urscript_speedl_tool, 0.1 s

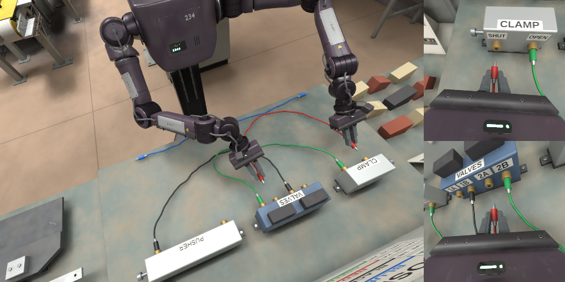R 95 713 305, 47 74 -48, -88 36 -31, 14. L 454 721 429, 29 78 -56, -92 9 -37, 14. Base. Camera 783, -9 84 54, 99 10 0

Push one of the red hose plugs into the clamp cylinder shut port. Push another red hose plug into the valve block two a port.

speedl(in_tool([0.040, -0.015, 0.070, 0.04, 0.02, -0.07]), a=5) # right
rq_move(254) # right
speedl(in_tool([0.020, -0.007, 0.030, 0.00, 0.00, 0.00]), a=5) # left
rq_move(255) # left
set_base([0.000, 0.000, 0.00])
